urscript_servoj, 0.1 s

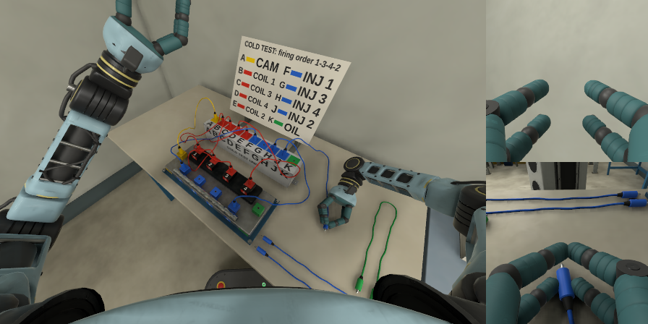R joints 62 60 -101 73 137 -102 -49, 291 -293 847, -72 59 -36, 64 77 0, 0, tips 19 -5 130, 19 7 130, -19 11 130, -19 -15 130. L joints 41 46 -25 120 -4 6 91, 506 103 1362, 44 -67 60, 16 -60 -78, 30, tips 19 23 131, 19 -24 131, -19 -24 131, -19 23 131. Torso joints 707. Base. Head -2 52. Camera 128 -3 1400, 61 -2 -79, -4 -100 0
servoj([1.0812, 1.0491, -1.7617, 1.2674, 2.3938, -1.7740, -0.8480]) # right
rq_move(255) # right
set_thumb([0.019, -0.005, 0.130]) # right
set_index([0.019, 0.007, 0.130]) # right
set_middle([-0.019, 0.011, 0.130]) # right
set_ring([-0.019, -0.015, 0.130]) # right
servoj([0.7175, 0.7995, -0.4367, 2.0964, -0.0754, 0.1126, 1.5870]) # left
rq_move(186) # left
set_thumb([0.019, 0.023, 0.131]) # left
set_index([0.019, -0.024, 0.131]) # left
set_middle([-0.019, -0.024, 0.131]) # left
set_ring([-0.019, 0.023, 0.131]) # left
set_torso([0.707])
set_base([0.000, 0.000, 0.0000])
set_head([-0.0355, 0.9090])

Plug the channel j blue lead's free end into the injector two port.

servoj([1.0805, 1.0490, -1.7617, 1.2670, 2.3939, -1.7734, -0.8493]) # right
rq_move(196) # right
set_thumb([0.019, -0.023, 0.131]) # right
set_index([0.019, 0.023, 0.131]) # right
set_middle([-0.019, 0.023, 0.131]) # right
set_ring([-0.019, -0.023, 0.131]) # right
rq_move(185) # left
set_middle([-0.019, -0.023, 0.131]) # left
set_base([0.000, 0.000, -0.0003])
set_head([-0.0343, 0.9090])
